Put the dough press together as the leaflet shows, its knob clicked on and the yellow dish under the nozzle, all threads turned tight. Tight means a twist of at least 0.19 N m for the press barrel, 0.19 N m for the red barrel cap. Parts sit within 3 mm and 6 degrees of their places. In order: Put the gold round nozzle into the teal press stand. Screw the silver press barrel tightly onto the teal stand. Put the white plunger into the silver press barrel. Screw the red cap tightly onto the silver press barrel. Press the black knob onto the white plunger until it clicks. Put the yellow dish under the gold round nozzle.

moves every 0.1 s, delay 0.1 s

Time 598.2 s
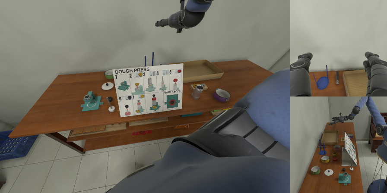C546 R540531427497527596600499503152t500408677i515590678m485590678e641468321

R499498498
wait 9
B500501496
B502505487
B504509475
B505513462
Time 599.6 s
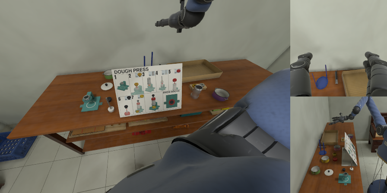C546 R540531427497527596600499503152t500408677i515590678m485590678e641468319

B506517451
B508521442
B510523434
B511525429
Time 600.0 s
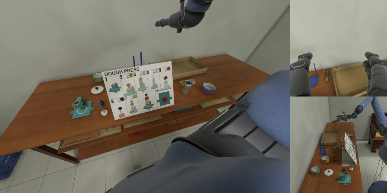C546 R540531427497527596600499503152t500408677i515590678m485590678e642468317

B511526426
B510526425
B510525427
B510524431
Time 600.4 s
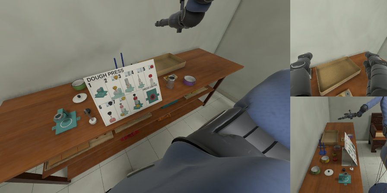C546 R540531427497527596600499504152t500408677i515590678m485590678e642469321

B509522437
B508519445
B506516456
B504512468
